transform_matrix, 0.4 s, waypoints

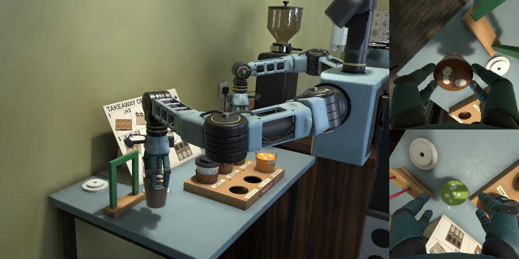R 523 -238 146, 0 0 -100, -74 67 0, 87, tips 19 -52 131, 19 51 131, -19 51 131, -19 -52 131. L 474 363 130, 0 0 -100, 77 -64 0, 62, tips 19 38 131, 19 -41 131, -19 -40 131, -19 37 131. Base. Camera -187 1204 612, 51 -81 -30, -84 -55 4
right matrix: -0.670 -0.742 0.000 0.523 -0.742 0.670 -0.004 -0.238 0.003 -0.003 -1.000 0.146; gripper: 0.087; thumb: 0.019 -0.052 0.131; index: 0.019 0.051 0.131; middle: -0.019 0.051 0.131; ring: -0.019 -0.052 0.131
left matrix: 0.642 0.767 0.002 0.474 0.767 -0.642 0.002 0.363 0.003 0.001 -1.000 0.130; gripper: 0.062; thumb: 0.019 0.038 0.131; index: 0.019 -0.041 0.131; middle: -0.019 -0.040 0.131; ring: -0.019 0.037 0.131
base: 0.000 0.000 0.000

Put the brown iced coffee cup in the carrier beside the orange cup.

right matrix: -0.670 -0.742 0.001 0.523 -0.742 0.670 -0.004 -0.239 0.002 -0.003 -1.000 0.146; index: 0.019 0.052 0.131; middle: -0.019 0.052 0.131
left matrix: 0.625 0.781 -0.002 0.369 0.781 -0.625 -0.005 0.229 -0.005 0.002 -1.000 0.142; gripper: 0.047; thumb: 0.019 0.029 0.130; index: 0.019 -0.027 0.130; middle: -0.019 -0.026 0.130; ring: -0.019 0.025 0.129
